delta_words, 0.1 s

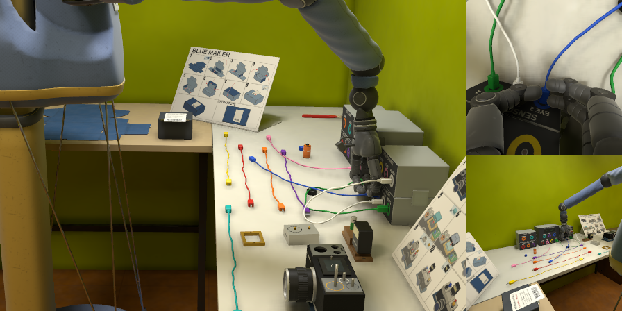R 385 611 1567, 11 98 -19, -16 21 97, 6, tips 0 -15 158, 15 12 159, -15 16 161. Base. Camera 640, 1 31 95, 100 -3 0

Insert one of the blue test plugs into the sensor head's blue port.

R left 1 away 2 tipaway 0 close 6t500519486i500487492m500481489
